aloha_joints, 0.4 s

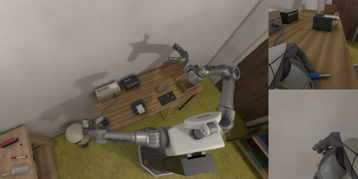R joints 85 49 -38 127 -154 82 -17, 594 21 735, 55 83 12, 83 -55 -5, 104, tips 9 -10 133, 25 112 135, 7 113 135, -11 113 131. L joints 20 69 -88 39 -2 78 77, 332 582 4, -40 -45 -80, -74 67 0, 12, tips 16 -31 122, 18 -71 124, 7 -47 80, -11 -44 71. Torso joints 895. Base. Camera -22 416 1521, 42 -10 -90, -16 -99 4
[0.343, 1.197, -1.542, 0.686, -0.034, 1.366, 1.338, 0.12, 0.016, -0.031, 0.122, 0.018, -0.071, 0.124, 0.007, -0.047, 0.080, -0.011, -0.044, 0.071, 1.491, 0.849, -0.664, 2.211, -2.691, 1.438, -0.298, 1.00, 0.009, -0.010, 0.133, 0.025, 0.112, 0.135, 0.007, 0.113, 0.135, -0.011, 0.113, 0.131, 0.895, 0.000, 0.000, 0.000]

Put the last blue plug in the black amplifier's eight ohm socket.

[0.344, 1.182, -1.546, 0.660, -0.031, 1.378, 1.334, 0.07, 0.017, -0.035, 0.123, 0.018, -0.066, 0.124, 0.007, -0.047, 0.080, -0.011, -0.044, 0.070, 1.492, 0.846, -0.666, 2.206, -2.692, 1.437, -0.299, 1.00, 0.009, -0.010, 0.133, 0.025, 0.112, 0.135, 0.007, 0.113, 0.135, -0.011, 0.113, 0.131, 0.895, 0.000, 0.000, 0.000]
